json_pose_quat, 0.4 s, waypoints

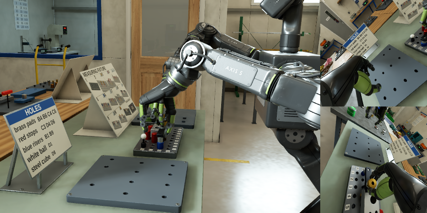R 448 66 89, 0 0 -100, 43 90 0, 24, tips 13 26 124, 24 65 125, 6 66 125, -10 43 56, -22 42 51. L 423 385 156, 0 0 -100, -99 17 0, 28, tips 15 -17 124, 15 -77 125, 6 -43 75, -10 -40 66, -22 -39 60. Base. Camera 296 1172 399, 14 -96 -22, -99 -15 2
{"right": {"position": [0.448, 0.066, 0.089], "rotation": [0.002, -0.219, -0.976, -0.002], "gripper": 0.024, "thumb": [0.013, 0.026, 0.124], "index": [0.024, 0.065, 0.125], "middle": [0.006, 0.066, 0.125], "ring": [-0.010, 0.043, 0.056], "little": [-0.022, 0.042, 0.051]}, "left": {"position": [0.423, 0.385, 0.156], "rotation": [0.001, -0.644, 0.765, 0.001], "gripper": 0.028, "thumb": [0.015, -0.017, 0.124], "index": [0.015, -0.077, 0.125], "middle": [0.006, -0.043, 0.075], "ring": [-0.010, -0.040, 0.066], "little": [-0.022, -0.039, 0.060]}, "base": [0.000, 0.000, 0.000]}

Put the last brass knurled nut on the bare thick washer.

{"right": {"position": [0.447, 0.066, 0.087], "rotation": [0.000, -0.443, -0.896, 0.001], "gripper": 0.010, "thumb": [0.016, 0.040, 0.121], "index": [0.023, 0.060, 0.124], "middle": [0.005, 0.059, 0.122], "ring": [-0.010, 0.043, 0.055], "little": [-0.021, 0.041, 0.051]}, "left": {"position": [0.423, 0.386, 0.156], "index": [0.016, -0.078, 0.125], "ring": [-0.010, -0.041, 0.065], "little": [-0.021, -0.039, 0.060]}}
